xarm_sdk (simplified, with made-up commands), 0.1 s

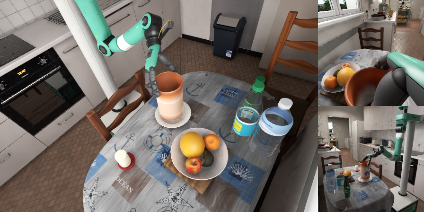R 597 -58 229, 57 2 -82, 3 -100 0, 119, tips 21 -7 152, 30 138 148, 4 133 153. Camera 993 -478 748, -50 43 -75, 76 63 -15
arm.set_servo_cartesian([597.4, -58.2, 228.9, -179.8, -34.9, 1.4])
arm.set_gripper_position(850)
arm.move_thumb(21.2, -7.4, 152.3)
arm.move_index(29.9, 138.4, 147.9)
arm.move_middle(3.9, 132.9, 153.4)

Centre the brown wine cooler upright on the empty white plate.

arm.set_servo_cartesian([596.5, -56.9, 227.4, -180.2, -35.4, 1.6])
arm.set_gripper_position(772)
arm.move_thumb(21.0, 11.1, 154.2)
arm.move_index(29.5, 119.6, 153.0)
arm.move_middle(5.6, 109.7, 154.8)
